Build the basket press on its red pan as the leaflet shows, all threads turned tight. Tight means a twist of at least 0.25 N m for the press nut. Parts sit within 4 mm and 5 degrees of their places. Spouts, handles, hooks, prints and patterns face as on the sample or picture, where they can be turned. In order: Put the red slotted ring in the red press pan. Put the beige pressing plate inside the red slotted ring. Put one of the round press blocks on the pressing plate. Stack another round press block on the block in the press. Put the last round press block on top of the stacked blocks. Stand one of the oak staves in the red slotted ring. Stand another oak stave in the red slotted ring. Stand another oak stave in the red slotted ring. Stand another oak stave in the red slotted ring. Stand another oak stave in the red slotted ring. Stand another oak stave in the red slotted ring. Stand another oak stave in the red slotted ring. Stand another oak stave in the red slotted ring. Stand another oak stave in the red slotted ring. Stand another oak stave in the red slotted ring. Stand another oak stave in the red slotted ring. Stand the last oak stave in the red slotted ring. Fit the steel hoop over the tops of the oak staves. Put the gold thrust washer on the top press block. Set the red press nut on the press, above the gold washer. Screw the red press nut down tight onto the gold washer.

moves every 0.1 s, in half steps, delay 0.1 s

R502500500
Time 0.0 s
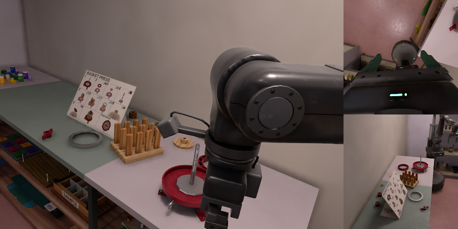C522 R523575322500600500526500597110e611497302

B501501498
B502504492
B504508485
B507513477
B509517469
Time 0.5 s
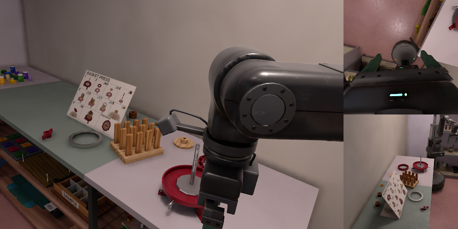C522 R522575324500600500529500596110e610497302

B512521461
B514524454
B516527448
B517530442
B519534437
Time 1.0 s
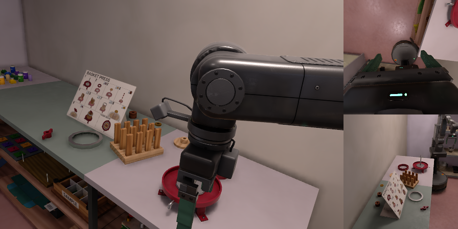C522 R517575334500600500544500590110e601497298

B522536432
B524538427
B525540423
B525542420
B526543417
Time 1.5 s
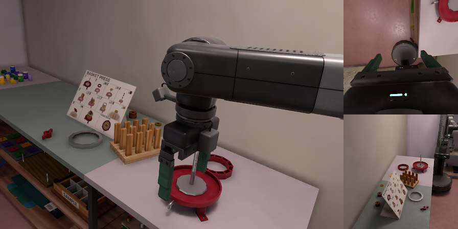C522 R514575352500600500566500575110e586497295

B527543415
B527544415
B527544415
B527544415
B527543416
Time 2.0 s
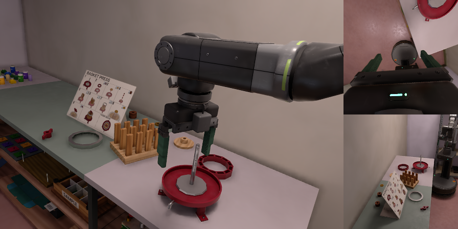C522 R516575373500600500586500551110e567497297

B526542419
B525541422
R502498500 B524539425
B522537428
B521535433
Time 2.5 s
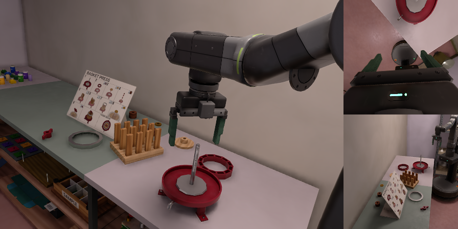C522 R523575392500600500597500524110e551497305

B519532439
B517529445
B515526451
B512522457
B510518465
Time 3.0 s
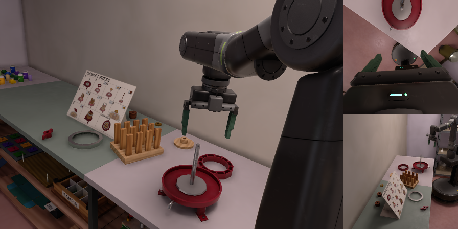C522 R532575404500600500600500503110e540497313

B508515472
B506511480
B504507488
B502503495
B501504497
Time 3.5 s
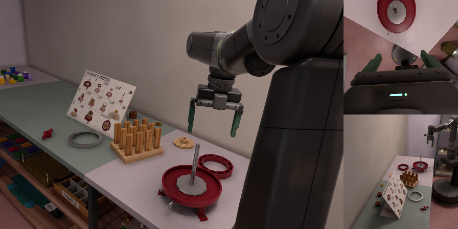C522 R536575408500600500600500495110e536497317

B503509495
B506516491
B510523488
B512529484
B515535481
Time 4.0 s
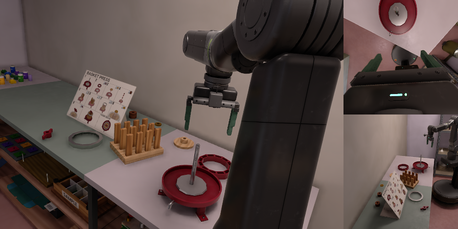C522 R533575411500600500600500492110e531497320

B517540477
B519545475
B521550472
B523554469
B525557467
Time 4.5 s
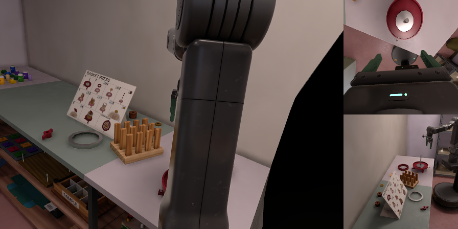C522 R522575423500600500599500483110e513497331

B527560466
B528564464
B529566463
B530567462
B530568462
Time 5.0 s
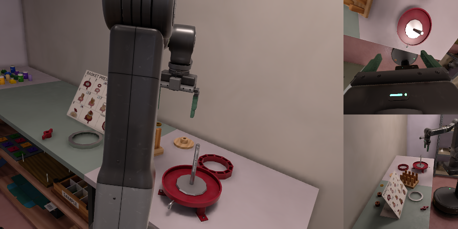C522 R509575441500600500596500470110e489497351

B530568461
B530568461
B530567462
B529565463
B528563464
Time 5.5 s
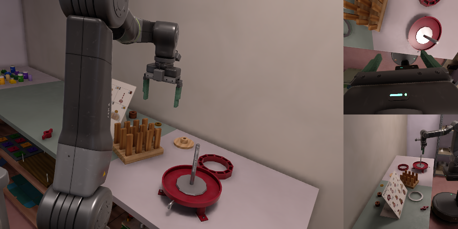C522 R497575463500600500590500457110e464497377

B526560466
B524557468
B523553470
B521549472
B519544475
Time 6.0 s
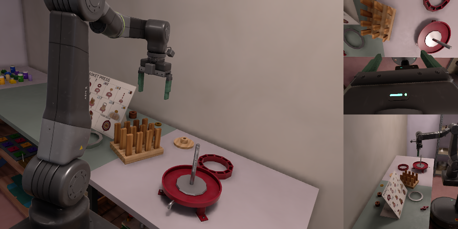C522 R490575482500600500584500446110e447497401

B517539478
B514534481
B511528484
B509521488
B507515492
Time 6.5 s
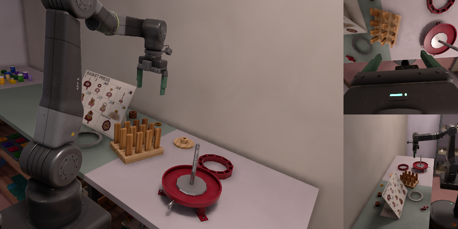C522 R487575493500600500581500441110e437497418

B504509495
hold
hold
hold
hold
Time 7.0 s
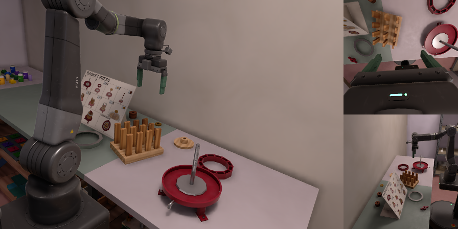C522 R487575496500600500580500439110e435497422

hold
R508508499500500500460
R518518501498500502460
R536536503494496504460
R553550506491494507500
R567564507487492509460
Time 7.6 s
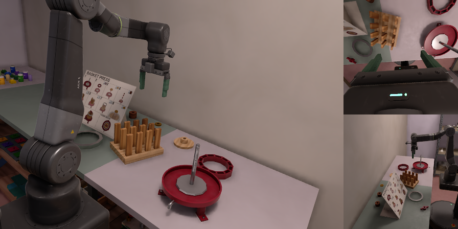C522 R491579496498600498580500440107e438498426

R573570506485492509460
R575572506483490509474
R575570504483490511500
R575572504483490511500
R575572504483490509500
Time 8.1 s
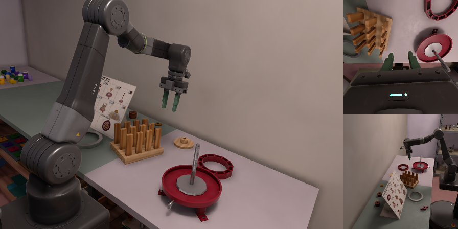C522 R510597498489598483585500447041e455508446

R573570506483490507500
R573570506483492507500
R575570504483492509500
R575570504483490509500
R573572504483490507500
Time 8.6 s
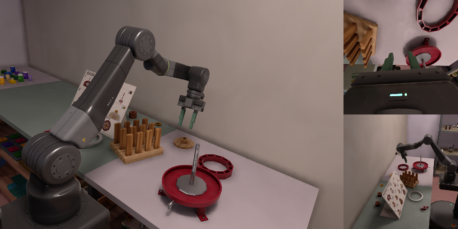C522 R528615500483593468589500454041e475528463

R571574504483490507500
R565574505483490507500
R556572504482490505500
R540566501488494503500
R526556500492496503500
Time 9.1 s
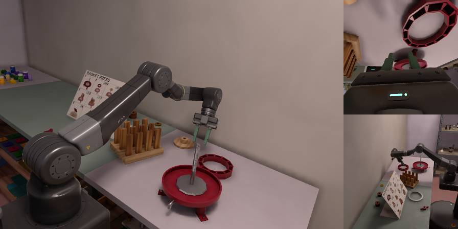C522 R548636502479584450593500463041e491559476

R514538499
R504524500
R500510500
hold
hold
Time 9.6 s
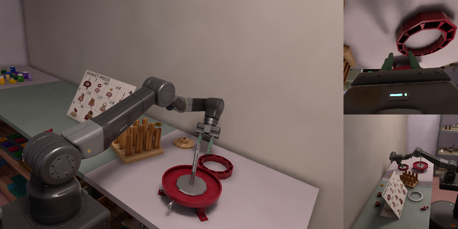C522 R552646502479582446593500464041e495570479

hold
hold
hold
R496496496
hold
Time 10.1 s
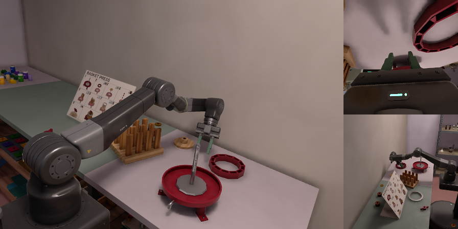C522 R552646502479582447593500464041e495571479

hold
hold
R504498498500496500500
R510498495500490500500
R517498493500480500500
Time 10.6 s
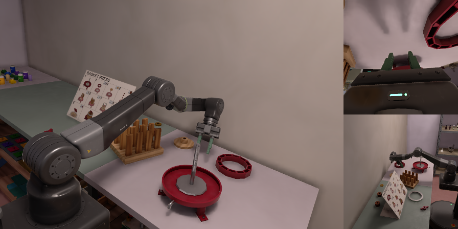C522 R552646502480582446594500465041e495570479

R527498488500472498500
R533498487500468498500
R537498485500464500500
R537498487500462500500
R535498487500464500500
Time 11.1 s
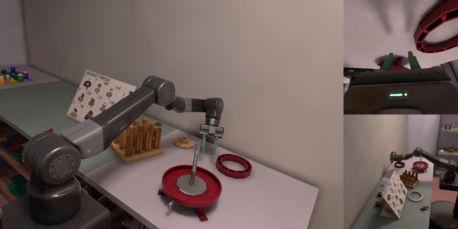C522 R560646499494582443599500490041e495569478

R529498490500470500500
R525498490500478498500
R517498493500484498500
R508500495500490500500
R502498498
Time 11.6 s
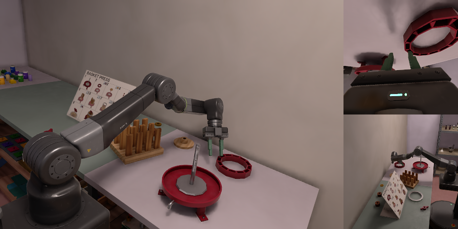C522 R568646497508582443599500513041e495566477

R500498500
hold
hold
R508498501
R518498503
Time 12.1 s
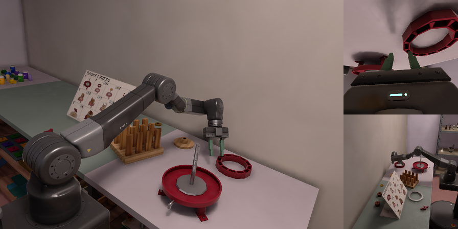C522 R568646497509582443599500516041e495566477

R522500502500498498500
R518500501
R508498501
hold
hold
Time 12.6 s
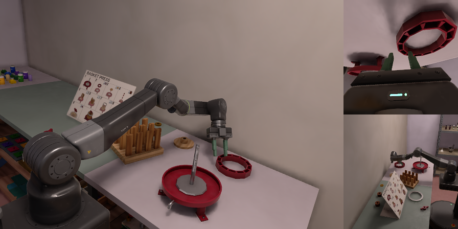C522 R573646497510582443599499517041e497571477

R498498498
R500500498
R500506496502502502500
R499516492
R501528488
R501538486
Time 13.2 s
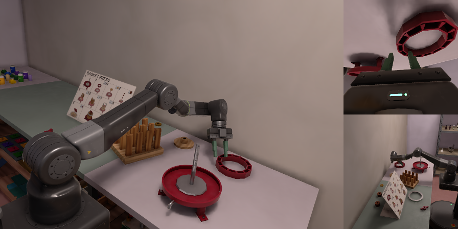C522 R573647497509582444599500516041e498572477

R499534488
R499526490500500500460
R499518492
R500514494
R498508496
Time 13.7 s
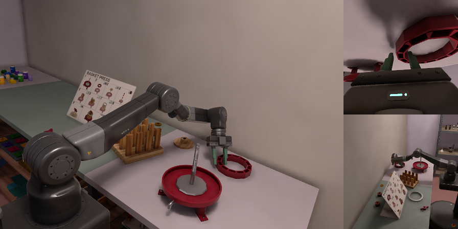C522 R574656494509582444599500516041e499575477

R498502498
hold
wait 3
R498490498
R498472498
R498440498500502498500
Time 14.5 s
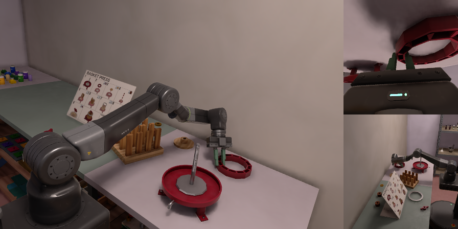C522 R574656494509582444599501516022e499575476

R496414498500504498500
R492396495500506498500
R489390491500506498500
R483388485500506498500
R476390482500508498500
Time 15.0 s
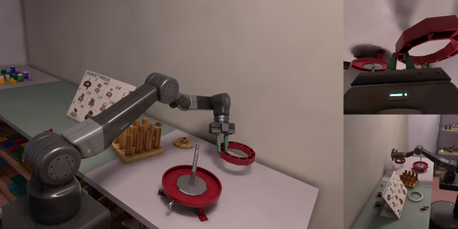C522 R573635493507582443599501513022e497563474

R470394474500508498500
R461400465500508498500
R448414452500508498500
R437428443500508500500
R429442435500506500500
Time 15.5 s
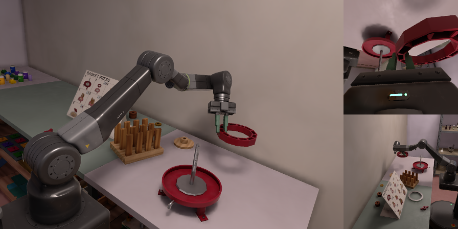C522 R564609485503582443600500505022e489541465

R424450432500506498500
R422454432500508498500
R424454432500508500500
R424456432498508500500
R422456430498508498500
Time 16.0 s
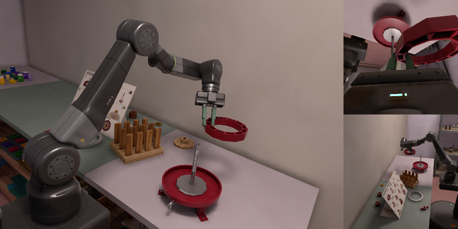C522 R547597469500582443600500500022e474518450

R422458430500508498500
R424466432500508500500
R431492437500506500500
R440524447500506500500
R452558458500506498500
